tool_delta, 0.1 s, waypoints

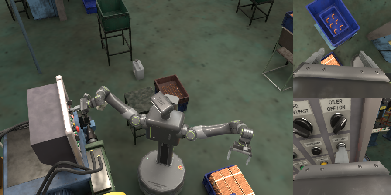R -537 1513 1257, -95 27 -18, -19 0 98, 0. L 597 1618 906, -16 90 -41, -94 -1 35, 110. Camera 2949, 0 74 67, 100 0 0

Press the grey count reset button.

R500500500500501500501 L503504500500500500500
